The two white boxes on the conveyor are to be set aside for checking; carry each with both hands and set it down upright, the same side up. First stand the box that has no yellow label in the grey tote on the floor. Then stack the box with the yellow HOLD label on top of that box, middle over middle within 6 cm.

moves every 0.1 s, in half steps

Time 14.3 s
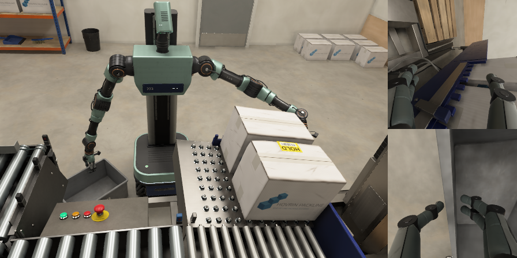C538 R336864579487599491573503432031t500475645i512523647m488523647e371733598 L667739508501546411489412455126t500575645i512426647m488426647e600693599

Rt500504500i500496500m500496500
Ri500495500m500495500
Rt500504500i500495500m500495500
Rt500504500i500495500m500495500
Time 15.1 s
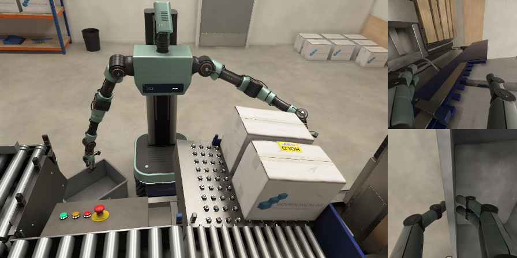C538 R336864579487599491573503432012t500484645i512513647m488513647e371733598 L667739508501545411489412455126t500575645i512426647m488426647e600693600

Rt500504500i500495500m500495500
Rt500504500i500499500m500497500
Rt500504500m500500499
Rt500504500
Rt500504500
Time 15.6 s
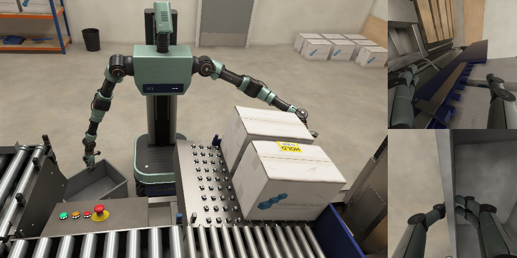C538 R336864579487599491573503432005t500490645i512513647m488513646e371734598 L667739508501545411489412455126t500575645i512426647m488426647e600693600

Rt500504500
Rt500504500
Rt500508496i500491496m500493497
Rt500517491i500483493m500485494
Rt500523485i500477489m500479490
hold
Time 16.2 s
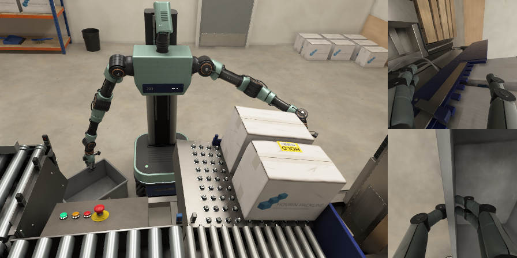C538 R336864579488599491573503432000t500494644i512511646m488511646e371734598 L667739508501545411489412455126t500575645i512426647m488426647e600693599

Rt500522486
Rm500481491
Rt500521487
hold
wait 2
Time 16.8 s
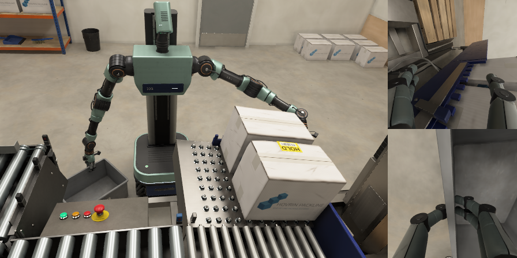C538 R336864578488599490574502432000t500495644i512510646m488510645e371733599 L667739508501545411489412455126t500575645i512426647m488426647e600693600

R495502503
R494502505
R494502505
hold
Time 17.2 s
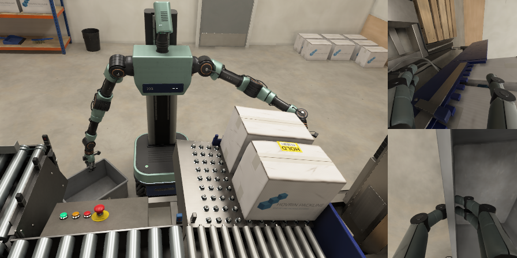C538 R336864579488599490574502432000t500495644i512510646m488510645e371733598 L667739508501546411489412455126t500575645i512426647m488426647e600693599

hold
hold
R495502494501498503500
R495502482501496503500
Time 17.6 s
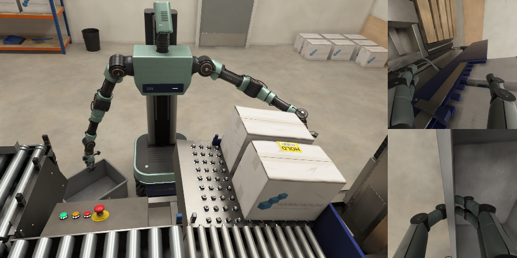C538 R335864578488599490574502433000t500495644i512510646m488510645e371734598 L667739508501545411489412455126t500575645i512426647m488426647e600693599

R498500460499494504500
R501502442498492506500
R510502434498494506500
R518502436498496506500
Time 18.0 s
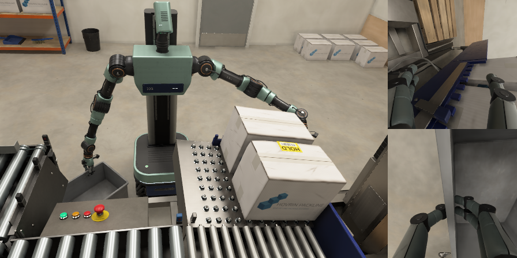C538 R337864567486598488577503436000t500495644i512510646m488510645e372734594 L667739508501546411489412455126t500575645i512426647m488426647e600693600

R527502439496500505500
R536502446499504504500
R543502455499510504500
R547500462499512504500
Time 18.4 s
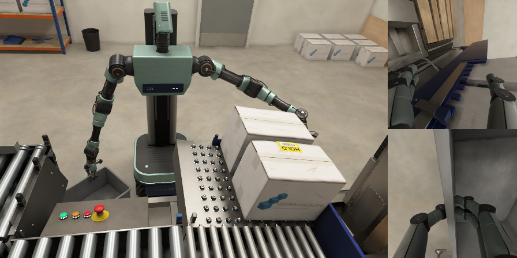C538 R345864557485598487574503433000t500495644i512510646m488510645e375736594 L667739508501546411489412455126t500575645i512426647m488426647e600693600

R547500477499512504500
R540498487501512504500
R530500497501510503500
R520500498501506503500
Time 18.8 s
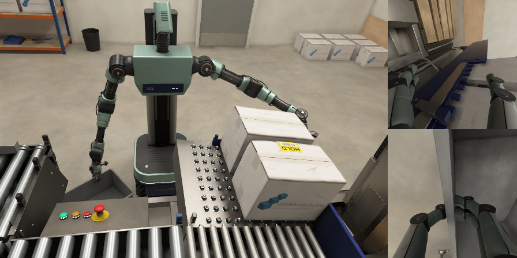C538 R353864555483598488569503428000t500495644i512510646m488510645e378737596 L667739508501546411489412455126t500575645i512426647m488426647e600693599

hold
R502498501501502503500
hold
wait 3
R500498500
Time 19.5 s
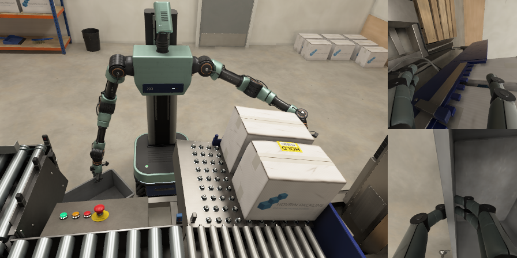C538 R354864555483598488569503427000t500495644i512510646m488510645e379737597 L667739508501546411489412455126t500575645i512426647m488426647e600693599

R500496500
hold
hold
hold
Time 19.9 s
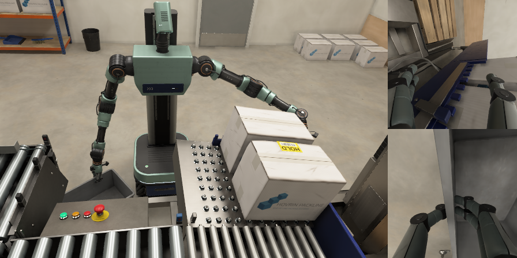C538 R354864555483598488569503427000t500495644i512510646m488510645e379737597 L667739508501546411489412455126t500575645i512426647m488426647e600693599

R499498502500500500500t500511495i500489496m500490496
R499500504t500501500i500499500m500499500
Rt500499500i500501500m500501500
R499496502t500498499i500502499m500502499
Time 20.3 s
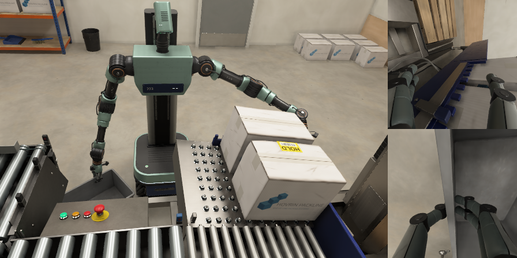C538 R354864556483598488569503427003t500492645i512512646m488512646e378737597 L667740508501546411489412455126t500575645i512426647m488426647e600693599

R499482502t500497499i500503499m500503499
R501468503t500490500i500508500m500508500
R502474501t500484500i500514500m500515500
Rt500484500i500511501m500512501
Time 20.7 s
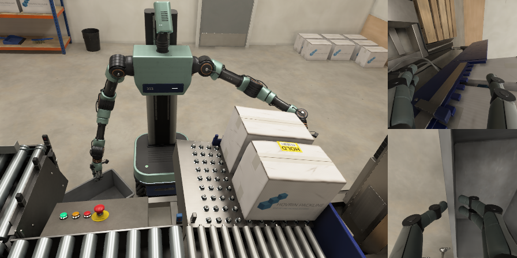C538 R354859556483598488569503427025t500479645i512522646m488522646e376735602 L667739508501545411489412455126t500575645i512426647m488426647e600693599

Rt500490500i500505500m500505500
Rt500498501m500500501
Ri500499500
hold
Rm500499500
R500500500t500501500
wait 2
R500498500 L499494502
